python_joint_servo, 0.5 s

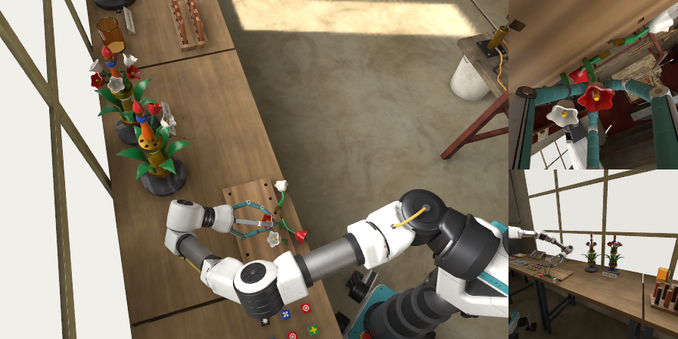R joints 87 26 127 74 -142 -99 108, 116 -534 96, -61 63 -48, -65 -6 76, 25, tips 0 -17 199, 21 11 199, -15 8 199. Torso joints 403. Base. Camera 535 -295 1289, -40 -29 -87, -60 80 1
arm.servo_j([1.514, 0.461, 2.210, 1.283, -2.480, -1.733, 1.880])
arm.gripper.move(0.025)
arm.move_thumb(0.000, -0.017, 0.199)
arm.move_index(0.021, 0.011, 0.199)
arm.move_middle(-0.015, 0.008, 0.199)
torso.move(0.403)
base.move(0.000, 0.000, 0.000)

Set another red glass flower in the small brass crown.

arm.servo_j([1.696, 0.443, 2.066, 1.456, -2.431, -1.562, 1.596])
arm.gripper.move(0.010)
arm.move_thumb(0.000, -0.009, 0.195)
arm.move_index(0.005, 0.003, 0.194)
arm.move_middle(-0.002, 0.004, 0.195)
